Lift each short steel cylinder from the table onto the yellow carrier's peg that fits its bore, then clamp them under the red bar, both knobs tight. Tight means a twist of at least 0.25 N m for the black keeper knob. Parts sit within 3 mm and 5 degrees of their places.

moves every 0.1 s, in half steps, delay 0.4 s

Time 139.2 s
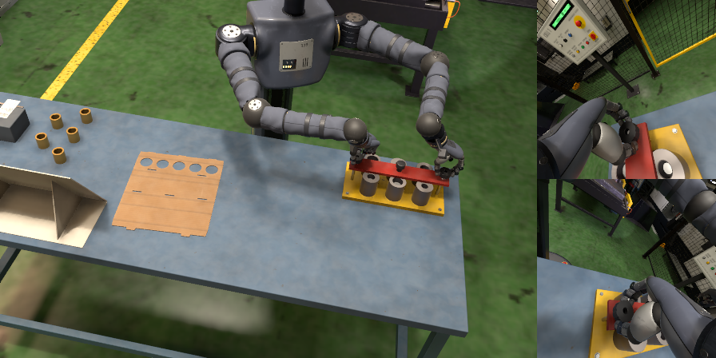C546 R586811581500600500565500576032t515523624i525570625m507569625r490543556l478542551e500773586 L657811567500600500400500494032t516477624i524430625m506430625r490457556l478458551e651760644

R500502500502586500500e474484496 L500500500498586500500
R500502502500586500500 L500500500498588500500
R502500501500588500500 L500500500500588500500e513496542
R502500500500588500500t507541483 L500500500500584502500
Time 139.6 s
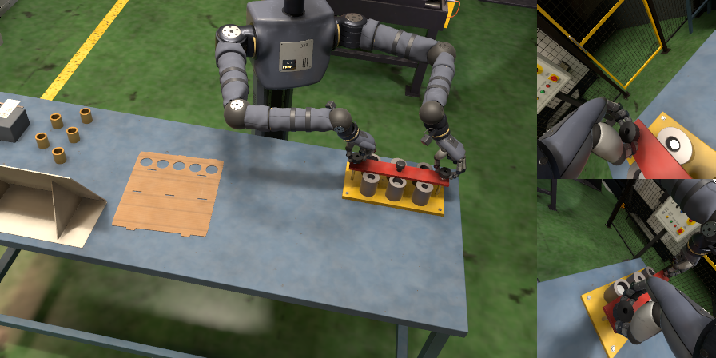C546 R586811581499600499597501525032t515523624i525569625m507569625r490543556l478542551e486771583 L657811567500600500415500552032t516476624i524429625m506430625r490457556l478458551e660759658

R502500500500584500500 L500500500499582502500
R502500500500580500500 L498500500498580500500
R502500500500580502500 L500500500500580500500
R502500500500582502500 L500498500500582500500
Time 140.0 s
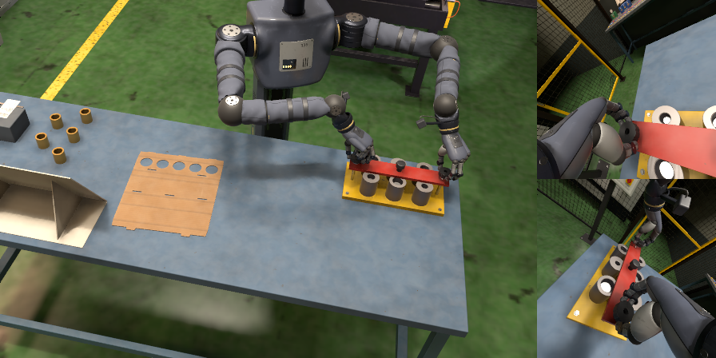C546 R586811581500600500592500462032t513523624i525569625m507569625r490543556l478542551e483767582 L657811567501600500464500593032t516476624i524430625m506430625r490457556l478458551e665759669

R502500500499588502500 L500498500500586500500e480536447
R502500501500598502500e587480525 L500500500500596500500
R502500501500594502500e584454528 L498500500500594500500e456520410
R502500500499556502500t509541483 L498500500500558500500
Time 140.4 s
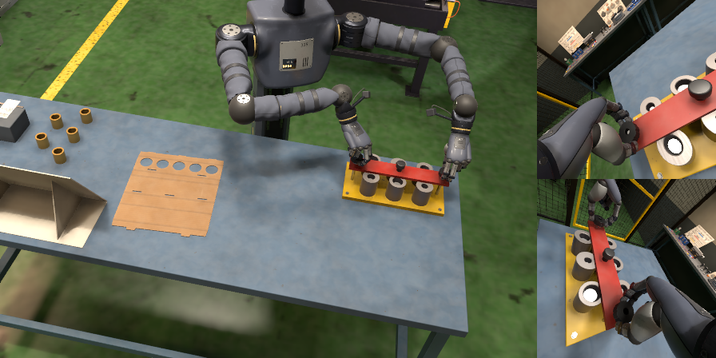C546 R586811581501600500554500416032t514522624i525569625m507569625r490543556l478542551e493767583 L657811567500600500522500597032t516477624i524430625m506430625r490457556l478458551e665762669

hold
R502500500500504502500
R502500500
hold
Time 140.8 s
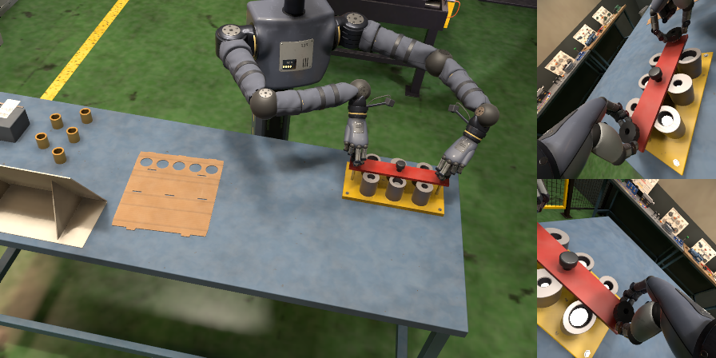C546 R586811581501600500490500400032t513522624i524568625m507569625r490543556l478542551e509763588 L657811567500600500578500562032t516477624i524430625m506430625r490457556l478458551e658767655

Rt507528491i498486496m499487495 Lt502475492i499513497m500512496
R502500500502498500500t502507499i499497499m500497499 Lt500494499i500503499m500503499
R502500500502496500500t500499500i500501500m500501500 L500500500500496498500t500501500i500499500m500499500
R502500501500494502500t500498500i500503500m500503500 L500500500500492498500t500502500i500497500m500498500
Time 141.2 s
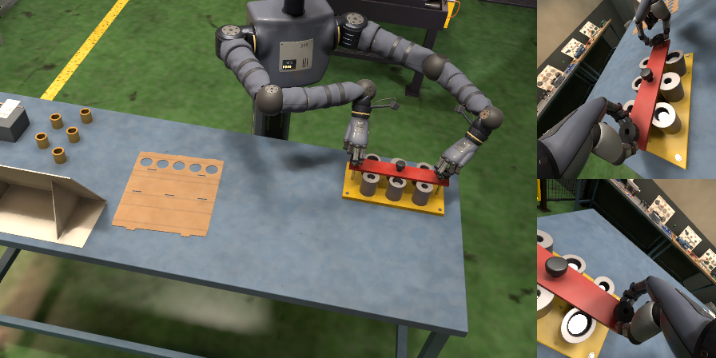C546 R586811581500600499482499402032t513522624i524568625m507569625r490543556l478542551e512762589 L657811567499600500583501555032t516477624i524430625m506430625r490457556l478458551e657768652

R502500501500486502500t500498500i500504500m500504500 L500500502500484500500t500502500i499496500m500496500
R500500502500468502500t501495500i500505500m500505500r500500501l500500501e474490488 L500500502500468500500t500505500i500494500m500495500r500500501l500500501
R498500500500450500500t501492500i500508500m500510500r500498504l500498504 L500500502500448500500t500508500i500493500m500492500r500502504l501502503
R498500500500430500500t502495500m500507500r500499503l500499503 L500498502500428500500t500506500i500496500m500495500r500501503l501502506
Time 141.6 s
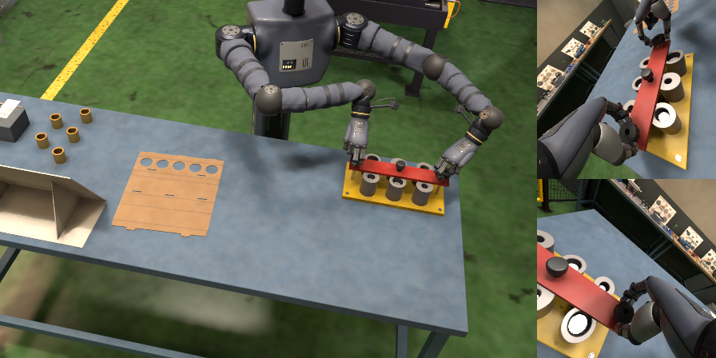C546 R586811581501600500484500401036t513520624i524570625m506570625r490543556l478542551e511762589 L657811567500600500582500557036t515479624i524429625m506429625r490457556l478458551e657768653

R498500500502416500500m500503500r500498506l501498505 L498498500500416500500t500502500i500498501r500502506l500501503
R498500500502412500500t501501500l501500503e425496480 L498500500500414500500r500501505l501502503
R498500499502414500500i499500500r500500504l500500503 L498500499500416500500r500500504l501501503
R498500499500416500500r500500502l500500502 L498498499498416500500r500500502
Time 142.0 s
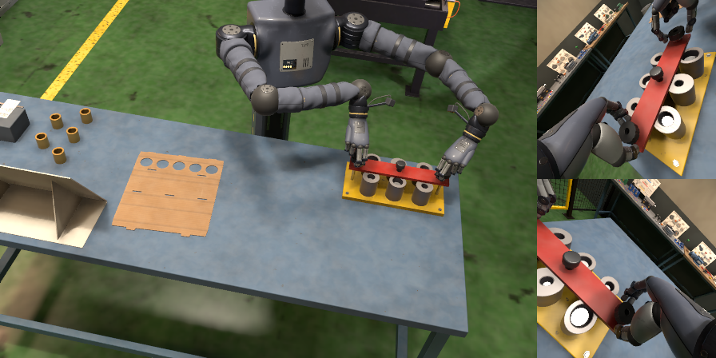C546 R587811581500600499506499400046t513515624i524575625m506576625r490542557l478541552e506760587 L657811567500600500567500574046t515484624i524423625m506424625r490458557l478458552e661768660

R498502500502416500500r500500502e449506492 L498500500498414500500r500500502l500500502
R500498500502414500500r500500502l500500501e462496495 L500498500500414500500l500500502
R500498498501416498500r500500502l500500501 L500500498500416500500r500500502
R500498498501418498500 L501500498500416500500r500500501
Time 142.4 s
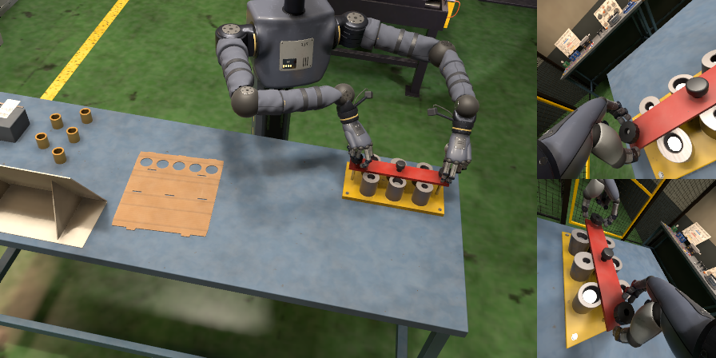C546 R586811581499600500564500423051t515514624i524579625m506580625r490541563l478540557e491760583 L657811567500600501511499599050t515486624i524421626m506421625r490460563l479461557e665765670

R500500500502420500500 L500502500500418500500
R502500500502418500500 L500500500502416500500
R502502500502414500500l501499501 L502500500502414501500
R500500500500408500500 L500500500502408501500e458502422
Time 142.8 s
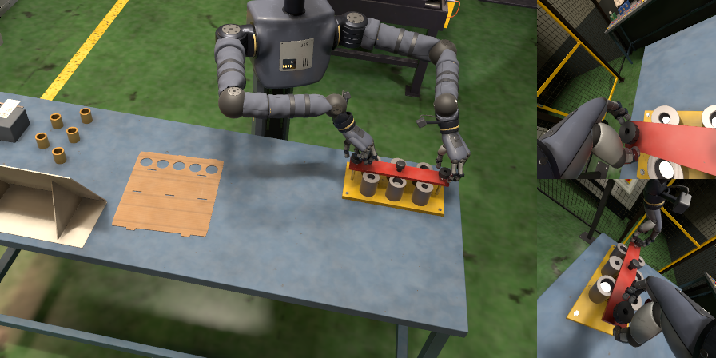C546 R586811581499600499597501476050t515514624i523579625m506579625r490541565l478540558e483761582 L657811567500600500451500587050t515486624i524421626m506421625r490460566l479461559e664764668

R500500500500400500500 L500500500502398501500
R500498500500416498500 L498500500502416500500
R500500502500458498500 L499502502504458499500
R499500502500488500500
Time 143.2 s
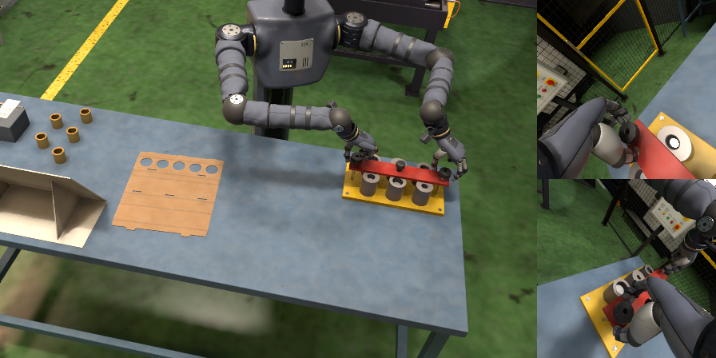C546 R586811581499600500590500544050t515514624i523579625m506579625r490541566l479539559e491769583 L657811567500600499406500534050t515486624i524421626m506421625r490460566l479461560e657765652

hold
L498498500500500500500
R502500500498502500500t500509500i500492500m500491500 Lt500491500i500509500m500508500
R501500498t500512500i500488500m500488500 Lt500488500i500512500m500512500
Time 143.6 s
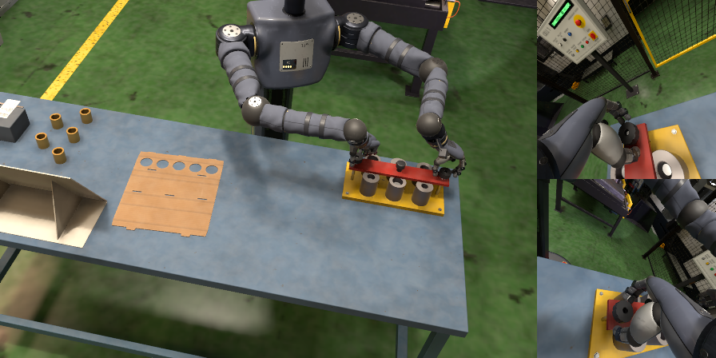C546 R587811581501600500561499579050t515514624i523579625m506579625r490541566l479539560e501770586 L657811567500600500401500488050t515486624i524421626m506421625r490460566l479461560e651766643

R500500498500504500500t500512500i500488500m500488500 L500500500500504500500t500488500i500513500m500512500
R498500500500508500500t500499500i500488500m500488500 L498500500500508500500t500501500i500512500m500512500
R498500500500520500500t501514497i499494498m500494497r500500499l500500499e480496493 L499500502500520500500t501493498i499505498m500503498l500500499e514492513
R498500499500538502500t503531490i498488496m499488494r500500497l500500497 L498500500500538500500t501475493i498511496m500509496r500500497l500500498
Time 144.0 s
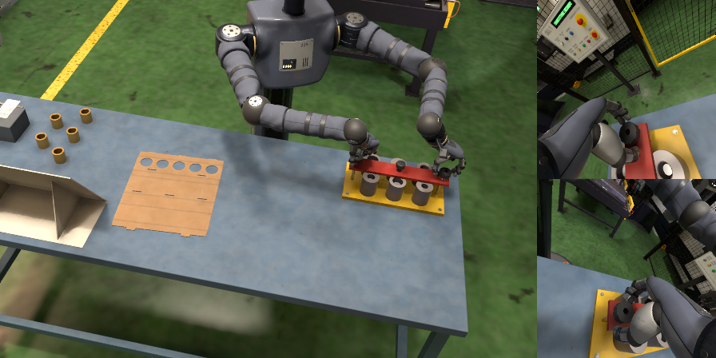C546 R586811581500600500560500580048t515515624i523578625m506578625r490541566l479539560e501770586 L657811567500600500401500488048t515485624i524422626m506422625r490460566l479461560e650766643

R497500497500560500500t506545482i497484493m499485491l501500497 L496500499500560500500t503459485i497517493m499514492l501500497
R498500499500580500500t505539485i498483494m499485493r500500497e428478485 L496500501500578500500t503458483i497520493m499516493r500500497
R500498500500588500500t504531490i498484496m499486495r500500497l501501497 L499498502500588500500t503459483i497522493m499519492r500500497l501499497
R500498502500584500500t504529491e452450490 L500498502500586502500m500520492r500500497e533496566
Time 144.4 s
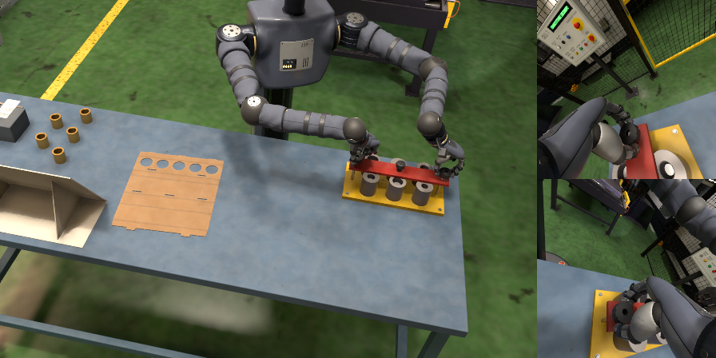C546 R587811581500600500566500575034t514519625i524568626m507567626r490541566l479539560e499769585 L658811567500600500400500495035t516481625i524432627m506432626r490460566l479461560e652765644

R500498502500580498500t505532489i498482495m500484494r500500497 L500498502500580502500i498524492r500500497l500500498
R500500502500578498500t505534488i498482495r500500497l500500498e487464499 L500498502498578500500r500500497l500500498
R500500502500580500500l500500498e500490500 L500498502498580500500
R500498502500582500500t506539484i497480493m499482492r500501497l500500498 L500498500500580500500i496523492r500499497l500499498e513490534
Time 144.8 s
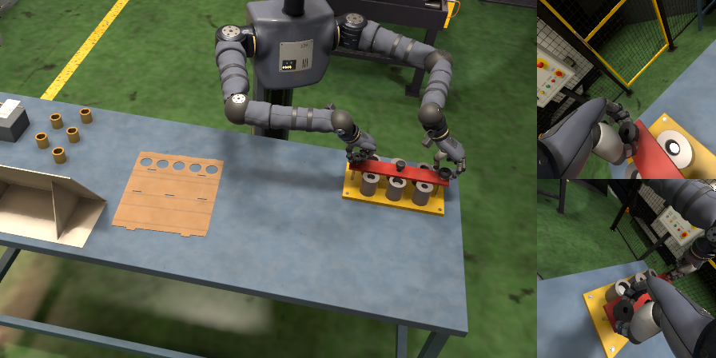C546 R586811581499600500595501530032t514523624i524570625m506569625r490540562l479539556e486765582 L657811567500600500412500547032t516477624i523430626m505430625r490460563l479461556e659765656

R502500501500582500500t507541483i497478493m499480492l500501498 L500500500500580502500
R502500501500584500500 L500498502499582502500
R502498501500584502500r499501499 L500500502499584502500r499499499l500499499
R502498501500584502500r499501499l500501499e571490513 L500500502500584500500
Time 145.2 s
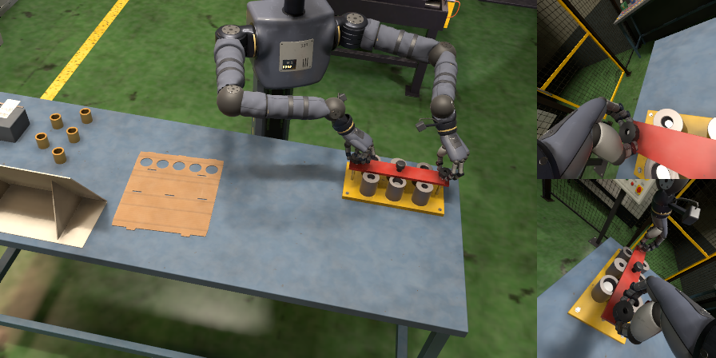C546 R586811581500600500594500465032t514523624i525569625m507569625r490540559l479540553e483758582 L657811567501600500460500592031t515477624i526431626m506430625r490460559l479460553e665764669

R502498501500584500500t509542482i496480493 L500498500500582500500
R502500501498590500500e582496522 L502500500500588500500r500499499l500499499
R504498501500598502500 L502500500500596500500
R504498501500584502500t511542482r500501499 L500500500500582500500
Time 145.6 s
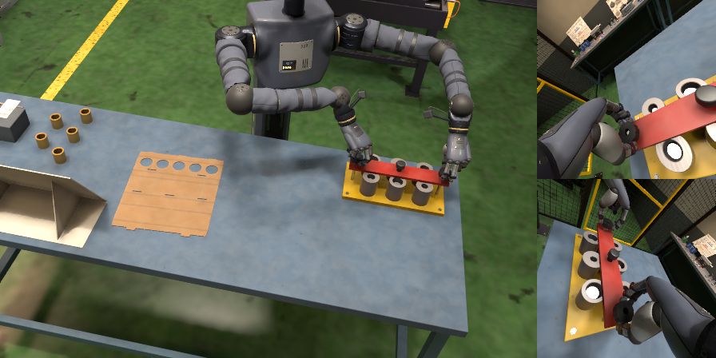C546 R586811581500600500563500422031t512522624i525568625m507569625r490541557l479541551e491757583 L657811567500600500513500599031t515477624i525431626m506430625r490459557l479459552e665765670

R504498501500544502500 L500498500500544500500
R502498501500514502500 L500498500500514500500
Rt513542482i496480493m498480491
hold
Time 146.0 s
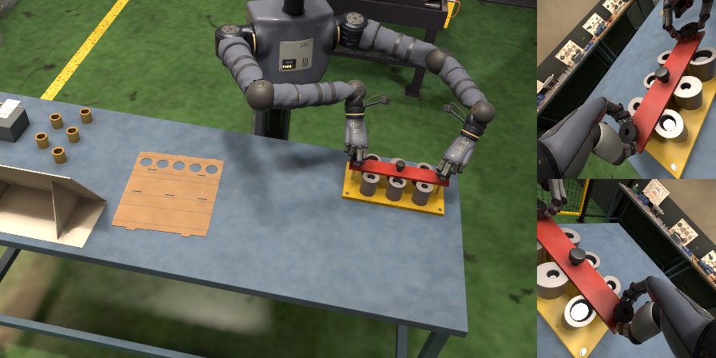C546 R586811581501600500494500400031t511523624i525568625m507569625r490542556l478541551e510757588 L657811567500600500576500565031t515477624i525431626m506430625r490458556l478458551e658768654

Rt507525493i498488497m499488496 Lt502476494i497513497m500512496
R504498499500498500500t499502500i501498500m501499500 L500500500500498500500t500498500i500501500m500501500
R504498499500496500500t498499500i502501500m501502500 L500500500500496500500t500501500i500499500m500499500
R504500501500492502500t499498500i501502500m501503500 L502500501500492500500t500502500i501497500m500497500
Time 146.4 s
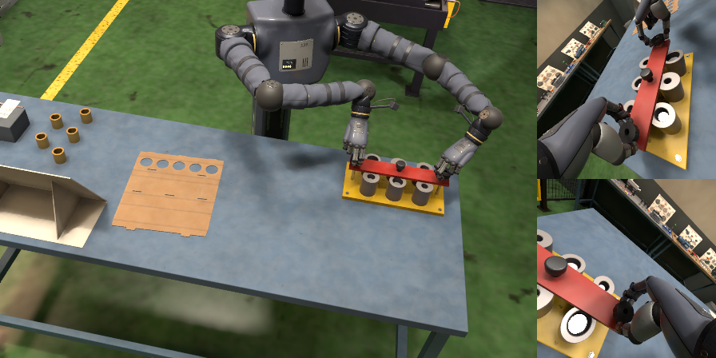C546 R586811581500600500482500402031t512522624i525569625m507569625r490543556l478542551e511757589 L657811567499600499583501555031t515477624i525431626m506430625r490458556l478458551e657768652

R502500501500482502500t500498500i500504500m501504500 L502500501500482500500t500502500i500496500m500496500
R500500502500466502500t501494499i500507500m501506500r500499502l500499501e470488489 L500500502500464500500t501506500i500493500m500493500r500501502l500501501
R498500500500446500500t502492500i499509500m500510500r500499504l500499503 L500500500500444500500t501507500i499491500m500491500r500501504l501502503
R498498500502426500500t503495500i499506500m500506500r500497504l500498506 L500498500500426500500t501505500i499494500m500495500l501502506e529488565
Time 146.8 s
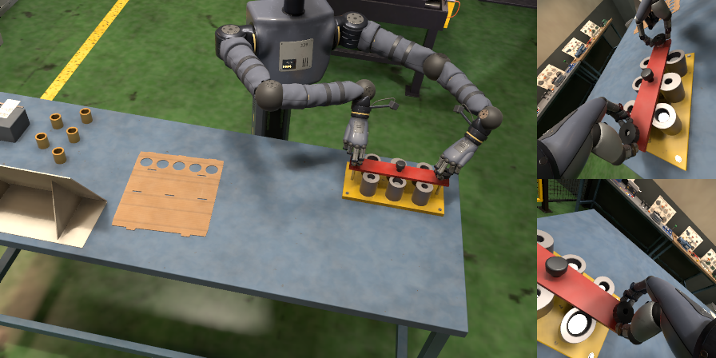C546 R586811581501600500483500401035t512520625i525569625m506570626r490543556l478542551e511757589 L657811567500600500582501557035t514480625i525430626m506429626r490458556l478458551e657768653

R498500500502414501500t503499500r500499506l501499505 L498498500500416500500t500502500r500501507l500501504
R498500500500414500500r500499503l501499503 L496498501500414500500r500501505
R498500500500416500500r500500502l501500502e428506485 L498500500500416500500t500499500i499500500r500501505l500500502
R498500499502416500500t500501500r500500502l500500502 L500500500498416500500r500500502
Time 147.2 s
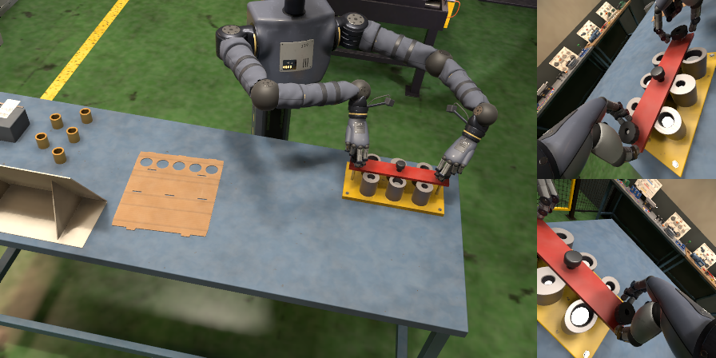C546 R587811581500600499509499400047t512515624i525576625m507577626r490542557l478541552e506756587 L657811567500600500565500576047t515484625i525423626m506422626r490458558l478459552e661768660

R498500499502416500500m499500500e451498494 L500500500498416500500r500500502
R500500500502416500500r500500502l500500502 L498498499500416500500l500500502
R500498500501420498500r500500502 L500498498500418500500
R500500498501422498500r500500502 L501500498500420500500
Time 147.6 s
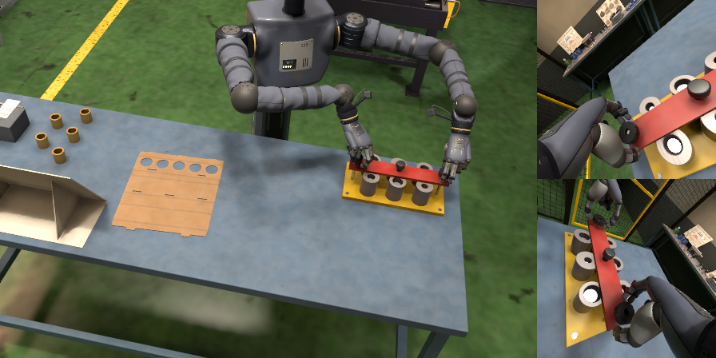C546 R586811581499600499572500430051t515514624i524579625m507580626r490540562l479539557e488756582 L657811567500600500501500600051t515486624i524420626m506420626r490460565l478460557e665764671

R500500498502422500500 L500502500500420500500l501501501
R502500500502418500500e528554503 L500500500502418501500
R502500500500414500500 L500500500502414501500
R500502500500408500500 L500500500502408500500
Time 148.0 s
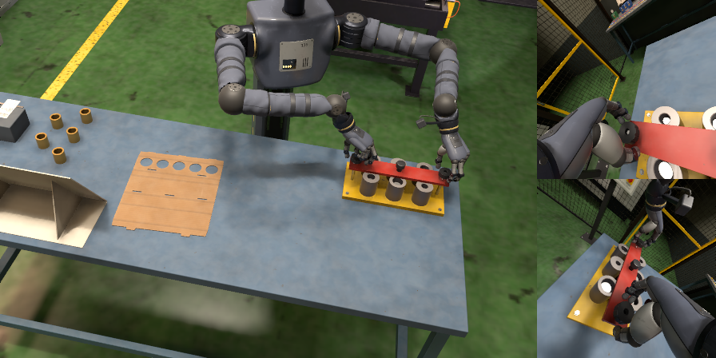C546 R586811581499600499597501477051t515514624i524579625m506580626r490540565l478539559e483758582 L657811567500600500449500586051t515486624i524420626m506420626r490460566l478460559e664763667

R500502500500400500500 L500502500502400500500
R500500502502418500500 L498502500502418500500e451502430
R500498502500458500500 L498502500502458501500
R499500502498488500500
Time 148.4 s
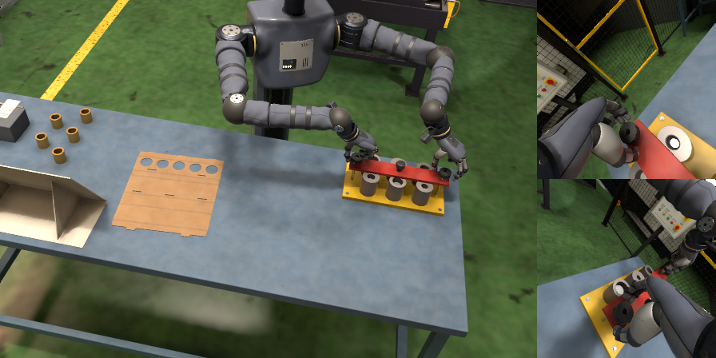C546 R586811581499600500590501544051t515514624i524579625m506580626r490540566l478539559e491769583 L657811567500600499406500534051t515486624i524420626m506420626r490460566l479461560e657764652

L497500505502498500500
hold
hold
hold
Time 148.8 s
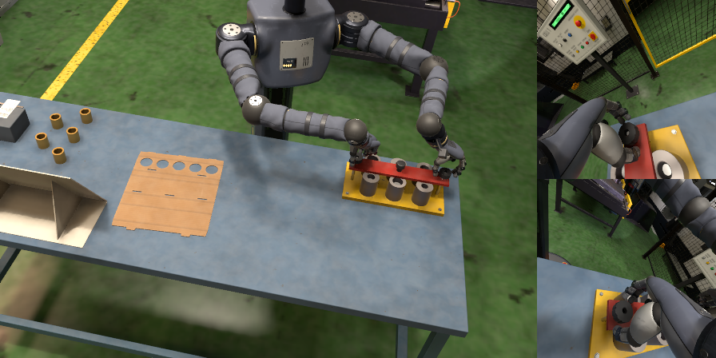C546 R586811581500600500560500580051t515514624i524579625m506580626r490540566l478539559e501769586 L657811567500600499401500488051t515486624i524420626m506420626r490460566l479461560e650764643

R500498500500502500500t500504500i500496500m500495500 L500500500t500496500i500505500m500505500
R500498500t500512500i500488500m500487500 L500500500500502500500t500488500i500513500m500513500
R500500498500506500500i500488500 L500500500500506500500i500513500
R500500500500512500500t500511500i500487500m500487499 L500500500500512500500t500489500i500514500m500513500
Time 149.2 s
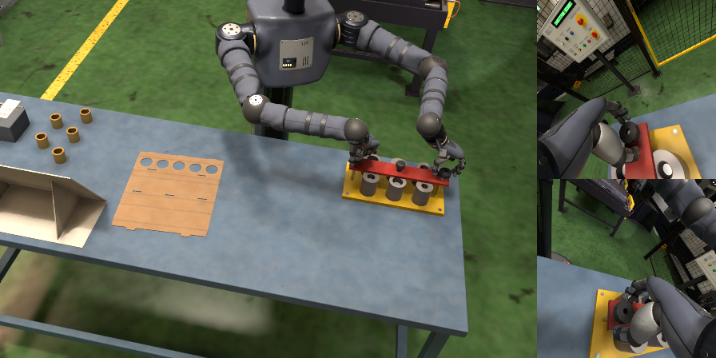C546 R586811581500600500560500580051t515514624i524579625m506580626r490540566l478539559e501769586 L657811567500600500401500488051t515486624i524420626m506420626r490460566l479461560e650764643

R498500500500528500500t501506499i499496499m500497498 L498500500500530500500t500493498i499505498m500503498r500500499
R498502499500548500500t503523494i498490497m500491496r500500498l501500498 L498500500500548500500t502476493i498512496m500510495r500500497l500500498
R498502499500570500500t505538486i497484494m500485493r500500497 L498500500500568502500t504462485i497519493m499517491
R500500500500586500500t506541483i497480493m499482492l501500497e431480487 L498498500500586500500t504459483i498522493m499519492r500500497l501500497
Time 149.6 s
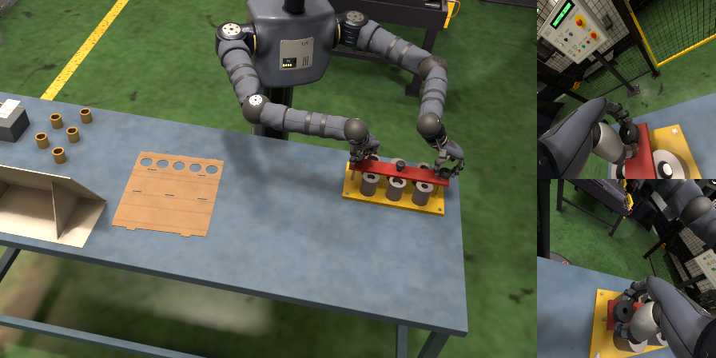C546 R586811581500600500562500578035t515521625i524571626m506570626r490540566l478539559e501769586 L657811567500600500401500490035t515479625i524429626m506429626r490460566l479461560e651764643

R500500500500588498500t506541482i497477492m499479491r500500497 L498498500498590500500t503459483i497524492m499521492r500500497l501499497
R500500502500584498500t506541483r500500497l500500498 L500498502498584500500i497524492m500521491r500500497e531494564
R500500502500582500500l500500498e479476497 L500498500500580500500r500500497l500500498
R500500502500584500500r500500497l500500498e498506500 L500498500500582500500r500500497l500500498e521492550
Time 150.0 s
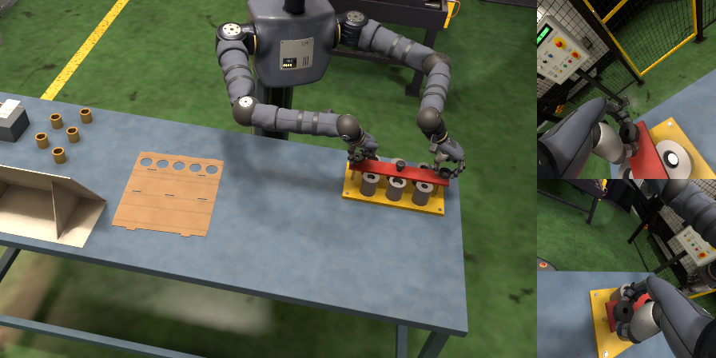C546 R586811581499600500585501553032t514522624i524570626m506569625r490540564l479539558e492769584 L657811567500600501403500523033t516478624i524430626m506430625r490460564l479461558e656764650

R500500502500586500500 L498498500499586502500
R502500501500586500500r500501497l500501498 L500498502499586502500r500499497l500499498
R502500501500584500500 L500498502500582500500e504500517
R502498501500582500500 L500498500500580500500
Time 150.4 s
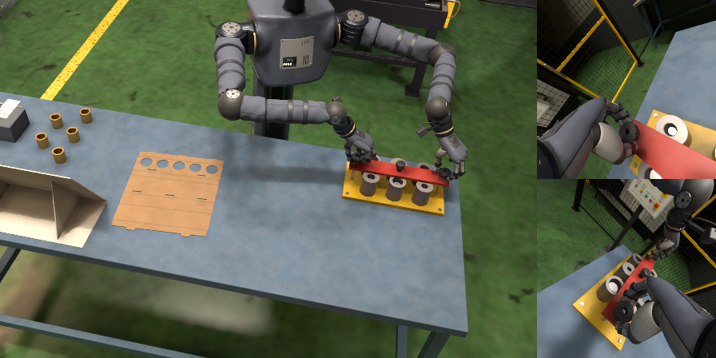C546 R586811581500600500600500493031t514523624i524569625m505568625r490540561l479539555e482762582 L657811567501600501436500577032t516477624i524431626m506430625r490460561l479460555e663764664

R502498501500582500500m500480492r500501498l500501498 L500498500500580500500r499499499l500499498
R502500501500584500500 L500498502500582500500
R502500500500588502500 L500498500500588500500
R502500500500598502500t509542482r499501499l500501499e589492527 L502498500500598500500t505459482r500499499
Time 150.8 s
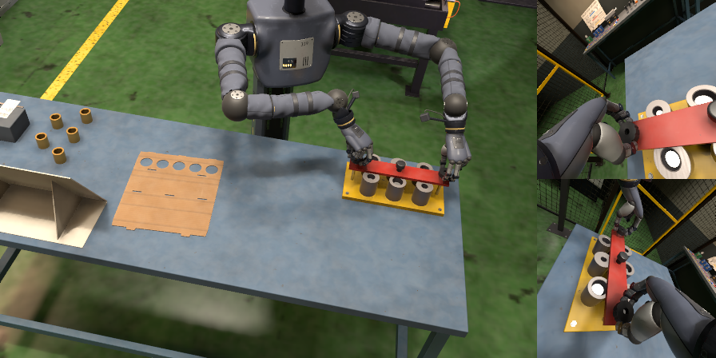C546 R586811581500600500572500430031t513523624i524569625m505568625r490541558l479540553e490762583 L657811567501600500501500600032t515477624i525431626m507430625r490459558l479460553e665764670

R502498501499592502500e586478530 L500498500500592500500
R502498501499556502500 L500498500498554500500
L500498500500518500500
L499498502
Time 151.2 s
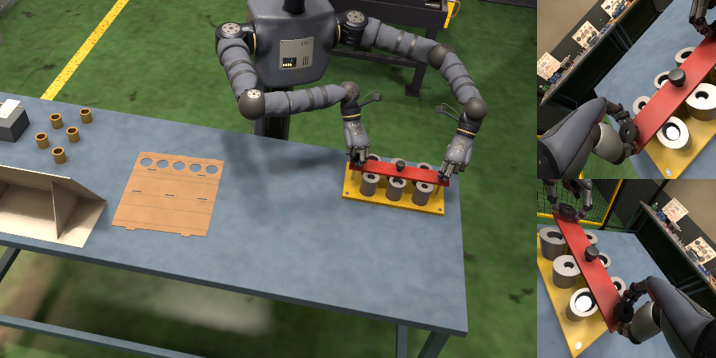C546 R586811581501600501525500403031t512522624i524569625m506568625r490542556l478541551e500763585 L657811567500600500552499585032t515477624i525431626m507430625r490459557l478459551e662766664

Rt511542482m499479491r500501500
hold
Rt507529491i498485496m500486495 Lt502472491i498516496m499514495
Rt501507499i499496499m501497499r500499500 Lt500493499i499504499m500504499
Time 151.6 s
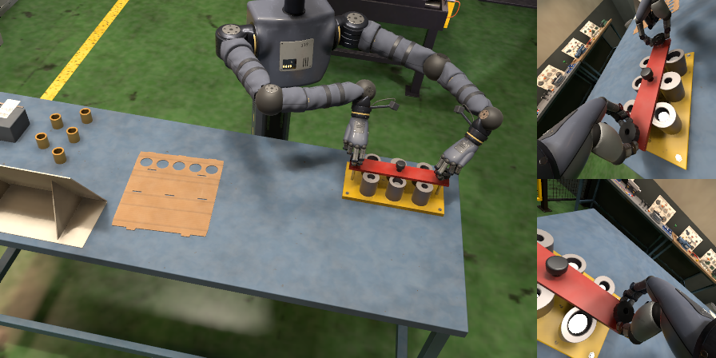C546 R586811581500600500482500402031t512523624i524569625m506569626r490542556l478542551e511761589 L657811567500600499583501556032t516477624i525431626m507430625r490458556l478459551e657768652

R504498499500498500500t499499500i500501500m501501500 L500498502500496500500t500501500i500499500m500499500
R504498499500494500500t499498500i500502500m500503500 L500498502500492500500t500502500i500497500m500498500
R502500501500484502500t500498500i500504500m500504500 L502500501500486500500t500502500i500496500m500496500
R500500502500468502500t501496499i500506500m500505500r500500501l500500501 L500500502500468500500t501505500i500495500m500495500r500500501l500500501
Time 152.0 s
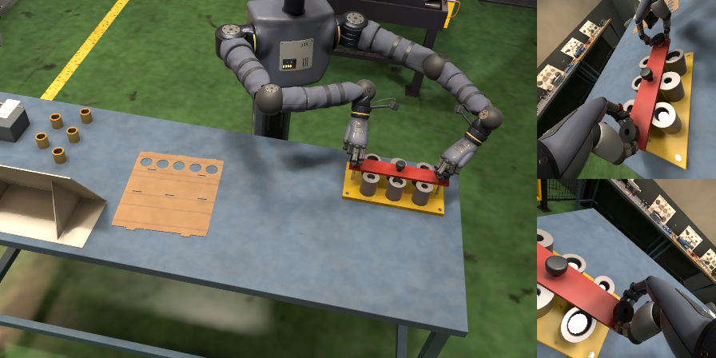C546 R586811581500600500482500402031t513522624i524569625m505568626r490543556l478542551e511761589 L657811567500600500583500556032t516477624i525431626m506430625r490458556l478459551e657767652

R498500500502450501500t503491499i500509500m500510499r500499502l500498504 L500500500500448500500t500509499i499491499m500489499r500500503l500501503
R498500500502430500500t503494500i500506500m500507500r500499506l501498506 L500498500500430500500t500506499i499494499m500493499r500501504
R498500500500416500500t502498501m500504500r500499505l501499503e428494477 L498498500500416500500t500503500m500497500r500502507l501502506
R496500501500412500500t501501501l501498503 L496500501500414500500t500499500r500501505l500500504
